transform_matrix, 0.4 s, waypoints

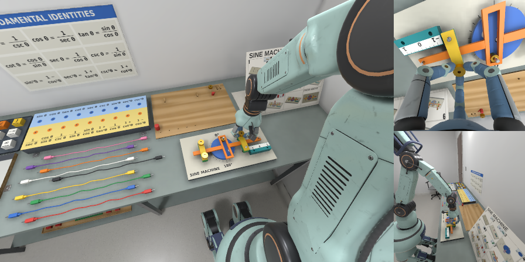R 350 -74 69, 1 -1 -100, 72 69 0, 18, tips 0 -17 146, 15 9 146, -14 9 145. Base. Camera 45 193 635, 53 -13 -84, -24 -97 0
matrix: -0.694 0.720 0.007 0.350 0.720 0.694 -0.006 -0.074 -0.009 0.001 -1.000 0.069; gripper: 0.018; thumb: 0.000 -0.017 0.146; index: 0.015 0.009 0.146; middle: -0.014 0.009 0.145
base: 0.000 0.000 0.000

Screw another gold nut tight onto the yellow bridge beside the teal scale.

matrix: 0.195 0.981 0.005 0.350 0.981 -0.194 -0.006 -0.074 -0.005 0.006 -1.000 0.070; gripper: 0.004; thumb: 0.000 -0.006 0.140; index: 0.000 0.001 0.138; middle: -0.002 -0.001 0.139
